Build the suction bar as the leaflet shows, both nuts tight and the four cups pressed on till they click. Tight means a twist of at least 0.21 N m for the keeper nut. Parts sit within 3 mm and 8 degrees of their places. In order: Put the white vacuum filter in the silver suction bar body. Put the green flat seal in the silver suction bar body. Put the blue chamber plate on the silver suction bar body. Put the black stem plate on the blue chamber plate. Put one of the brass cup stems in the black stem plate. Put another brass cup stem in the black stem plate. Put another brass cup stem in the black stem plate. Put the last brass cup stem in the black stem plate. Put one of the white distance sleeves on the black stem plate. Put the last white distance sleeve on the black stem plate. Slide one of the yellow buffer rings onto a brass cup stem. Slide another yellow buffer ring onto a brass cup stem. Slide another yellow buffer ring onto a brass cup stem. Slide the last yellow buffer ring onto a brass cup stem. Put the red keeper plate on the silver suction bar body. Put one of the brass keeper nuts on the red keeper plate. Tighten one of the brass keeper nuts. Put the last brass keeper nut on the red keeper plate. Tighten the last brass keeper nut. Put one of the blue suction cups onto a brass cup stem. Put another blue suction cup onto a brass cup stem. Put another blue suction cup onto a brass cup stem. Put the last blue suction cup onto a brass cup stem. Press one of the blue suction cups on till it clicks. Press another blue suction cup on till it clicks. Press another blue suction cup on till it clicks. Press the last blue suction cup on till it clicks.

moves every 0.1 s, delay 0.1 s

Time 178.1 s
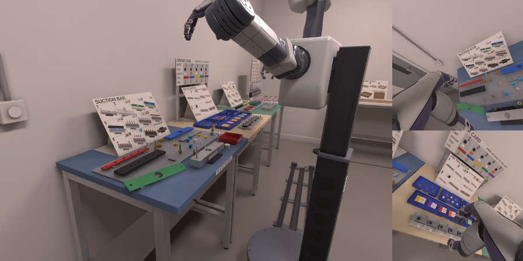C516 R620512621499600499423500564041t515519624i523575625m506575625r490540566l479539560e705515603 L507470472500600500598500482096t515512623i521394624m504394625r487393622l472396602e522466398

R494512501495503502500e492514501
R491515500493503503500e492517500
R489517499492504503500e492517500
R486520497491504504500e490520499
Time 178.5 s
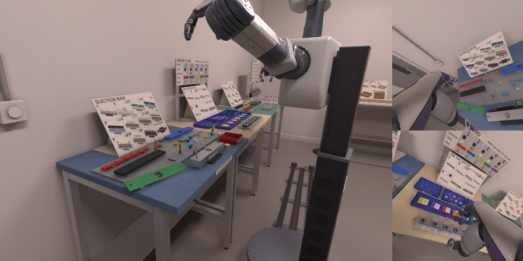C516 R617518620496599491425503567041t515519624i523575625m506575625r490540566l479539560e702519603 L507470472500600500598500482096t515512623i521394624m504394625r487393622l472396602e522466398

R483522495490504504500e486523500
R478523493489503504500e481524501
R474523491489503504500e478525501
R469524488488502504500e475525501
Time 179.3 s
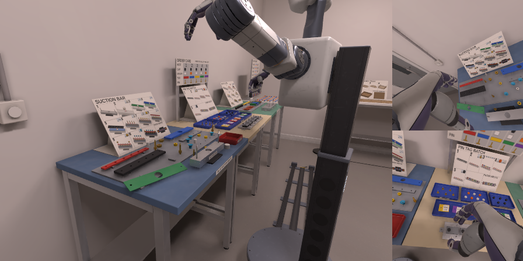C516 R595535610486591461429518568041t515519624i523575625m506575625r490540566l479539560e686538604 L507470472500600500598500482096t515512623i521394624m504394625r487393622l472396602e522466398

R449516464490497502500
R448512458491496501500
R448509453493495501500e449511503
R448506448495494500500e447506503
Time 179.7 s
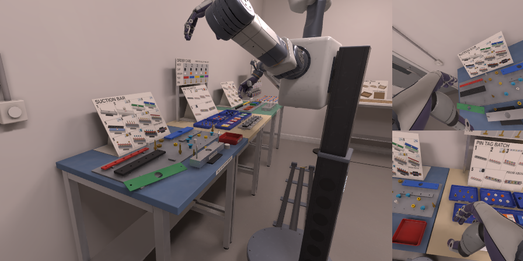C516 R575541593487585448426526562041t515519624i523575625m506575625r490540566l479539560e667546605 L507470472500600500598500482096t515512623i521394624m504394625r487393622l472396602e522466398

R450504444497493499500e445501502
R454501441499492499500e443496501
R459500438501491499500e444493500
R464500438503491499500e445488498
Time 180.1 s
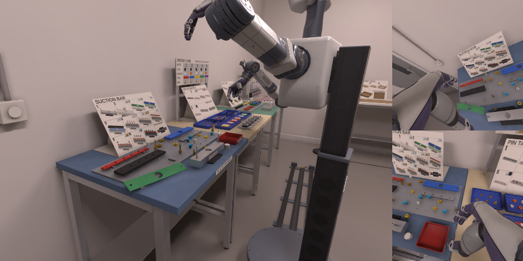C516 R556543570494583445420530553041t515519624i523575625m506575625r490540566l479539560e645546605 L507470472500600500598500482096t515512623i521394624m504394625r487393622l472396602e522466398

R470501439505492499500e447484496
R475502440507492499500e449481495
R480504442509492499500e450478493
R485506447510492500500e454475492
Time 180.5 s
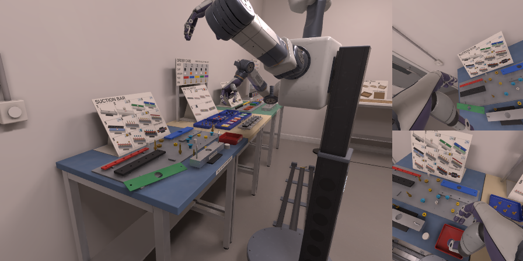C516 R545543545502587451415527545041t515519624i523575625m506575625r490540566l479539560e622540603 L507470472500600500598500482096t515512623i521394624m504394625r487393622l472396602e522466398

R490508452511493500500e458474491
R493510458512494501500e462473490
R496511464513494501500e465472489
R498512469513494502500e469472490
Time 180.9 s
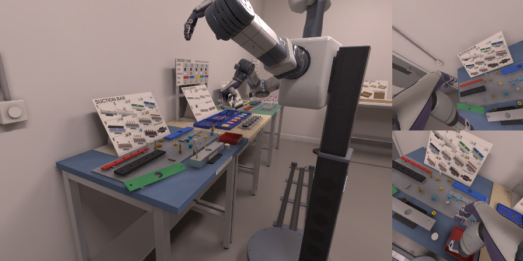C516 R542547527506594467411520541041t515519624i523575625m506575625r490540566l479539560e605530599 L507470472500600500598500482096t515512623i521394624m504394625r487393622l472396602e522466398

R499513475512495502500e472474488
R499513480512496502500e476477489
R500513485511497502500e479478488
R501512489510497503500e482477489
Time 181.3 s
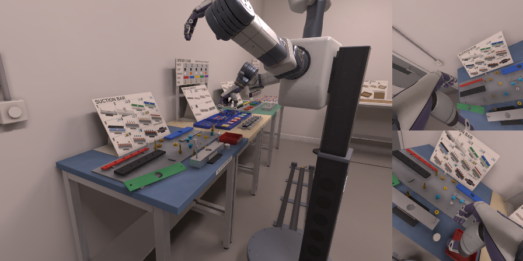C516 R541553518504599484408510537041t515519624i523575625m506575625r490540566l479539560e593519594 L507470472500600500598500482096t515512623i521394624m504394625r487393622l472396602e522466398

R501510492509497503500e486482491
R500508495508498502500e488484492
R500507497506498501500e491488493
R500506499505499501500e494491496
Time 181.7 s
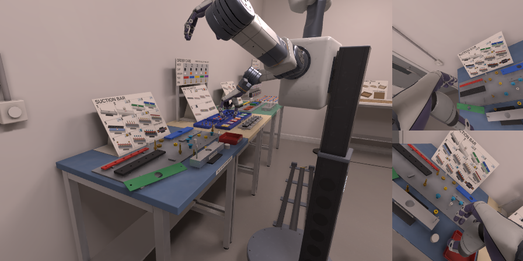C516 R541557515501600496406502535041t515519624i523575625m506575625r490540566l479539560e587512590 L507470472500600500598500482096t515512623i521394624m504394625r487393622l472396602e522466398

R500503499503499501500e496495496
Re498497498
hold
hold
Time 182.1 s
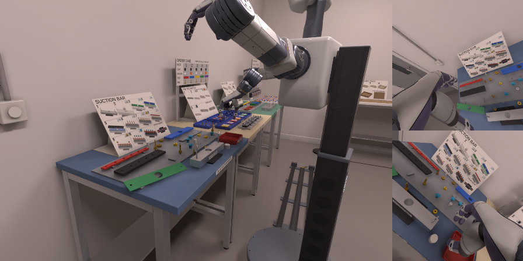C516 R541558515500600500406500534041t515519624i523575625m506575625r490540566l479539560e585509588 L507470472500600500598500482096t515512623i521394624m504394625r487393622l472396602e522466398

R501501500
R501503499
R501517499
R501532500
R501541500
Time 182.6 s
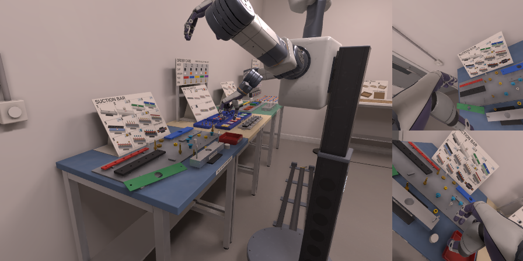C516 R542560515500600500406500534041t515519624i523575625m506575625r490540566l479539560e585510588 L507470472500600500598500482096t515512623i521394624m504394625r487393622l472396602e522466398

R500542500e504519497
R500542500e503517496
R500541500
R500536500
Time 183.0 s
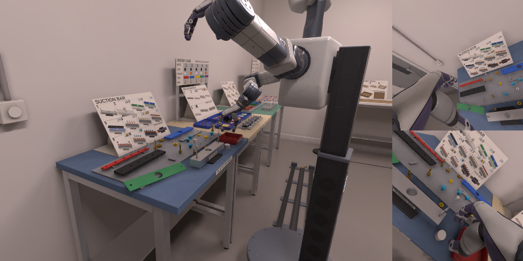C516 R542577515500600500406500534041t515519624i523575625m506575625r490540566l479539560e587518587 L507470472500600500598500482096t515512623i521394624m504394625r487393622l472396602e522466398

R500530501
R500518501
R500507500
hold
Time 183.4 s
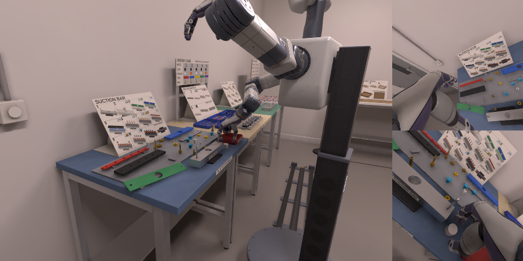C516 R542589515500600500406500534041t515519624i523575625m506575625r490540566l479539560e589525586 L507470472500600500598500482096t515512623i521394624m504394625r487393622l472396602e522466398

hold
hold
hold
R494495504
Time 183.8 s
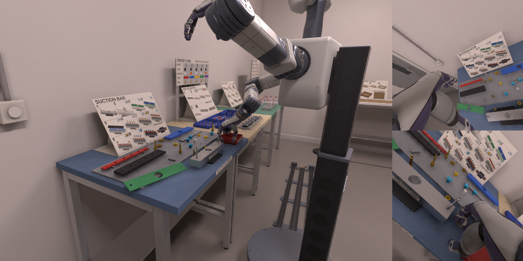C516 R542590515500600500406500534041t515519624i523575625m506575625r490540566l479539560e589525586 L507470472500600500598500482096t515512623i521394624m504394625r487393622l472396602e522466398

R487492509e498489504
R481497513501500500500
R481505513
R488506509
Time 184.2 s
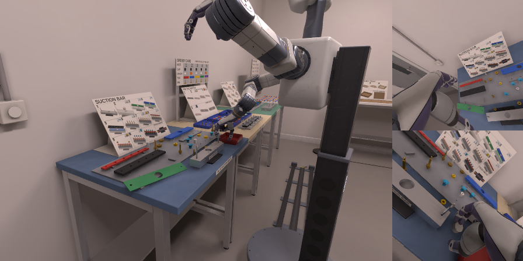C516 R536588518500600500406500534041t515519624i523575625m506575625r490540566l479539560e588522587 L507470472500600500598500482096t515512623i521394624m504394625r487393622l472396602e522466398

R495503504
hold
hold
hold
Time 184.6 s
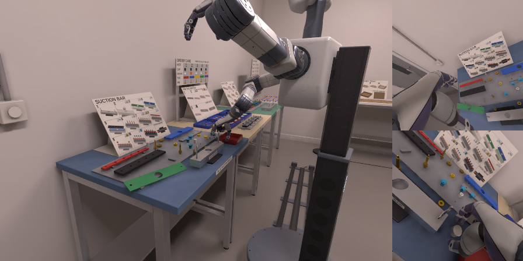C516 R534589520500600500406500534041t515519624i523575625m506575625r490540566l479539560e589522587 L507470472500600500598500482096t515512623i521394624m504394625r487393622l472396602e522466398

R499495504
R498492509
R496496513
R497505513
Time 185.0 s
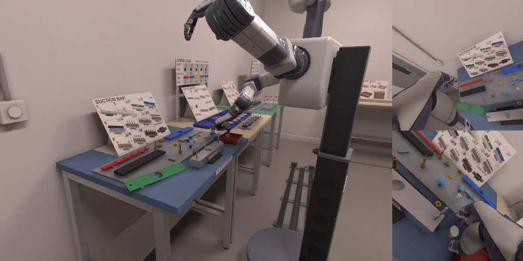C516 R533588522500600501406500533041t515519624i523575625m506575625r490540566l479539560e589521589 L507470471500600500598500482096t515512623i521394624m504394625r487393622l472396602e522466398

R498507509
R499504504
hold
hold
